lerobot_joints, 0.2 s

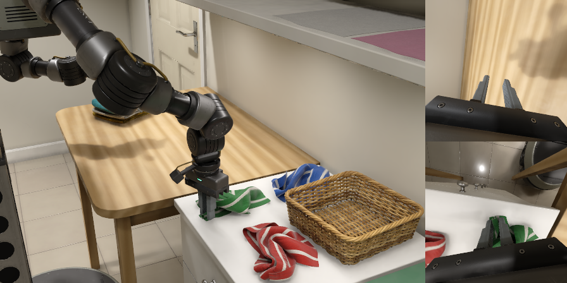R joints 25 53 -52 76 -60 -26 71, 388 -476 14, 0 1 -100, -37 93 1, 14. L joints -9 17 -44 115 28 -53 -80, 409 115 119, 68 -20 -70, -70 7 -71, 30. Torso joints 940. Camera -36 -1467 691, 37 83 -40, 91 -42 -2
{"right_j1.pos": 24.6, "right_j2.pos": 52.9, "right_j3.pos": -52.1, "right_j4.pos": 75.6, "right_j5.pos": -60.3, "right_j6.pos": -26.4, "right_j7.pos": 70.9, "right_grip.pos": 13, "left_j1.pos": -9.4, "left_j2.pos": 16.7, "left_j3.pos": -43.8, "left_j4.pos": 115.0, "left_j5.pos": 28.5, "left_j6.pos": -52.8, "left_j7.pos": -80.3, "left_grip.pos": 28, "t1.pos": 940.0}

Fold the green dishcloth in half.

{"right_j1.pos": 24.4, "right_j2.pos": 52.8, "right_j3.pos": -52.3, "right_j4.pos": 75.3, "right_j5.pos": -59.6, "right_j6.pos": -26.7, "right_j7.pos": 70.5, "right_grip.pos": 6, "left_j1.pos": -9.3, "left_j2.pos": 16.5, "left_j3.pos": -43.9, "left_j4.pos": 114.9, "left_j5.pos": 28.6, "left_j6.pos": -52.9, "left_j7.pos": -80.5, "left_grip.pos": 28, "t1.pos": 939.7}
